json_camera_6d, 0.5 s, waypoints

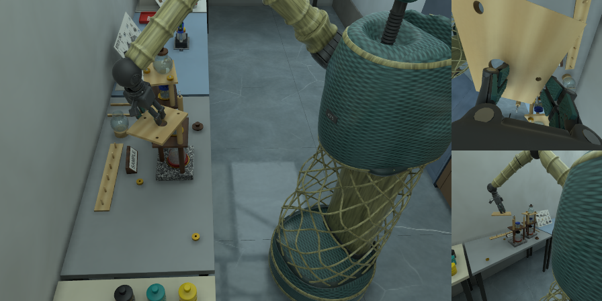R -263 -124 1334, 12 46 88, -91 -30 28, 69. Base. Camera 1972, 2 -72 -69
{"arm": {"position": [-0.263, -0.124, 1.334], "rotation": [-0.388, 0.839, -0.382, -0.913, -0.295, 0.281], "gripper": 0.069}, "base": [0.000, 0.000, 0.000]}

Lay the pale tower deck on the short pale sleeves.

{"arm": {"position": [-0.223, -0.192, 1.408], "rotation": [0.041, 0.903, -0.428, -0.998, 0.021, -0.051], "gripper": 0.054}, "base": [0.000, 0.000, 0.000]}
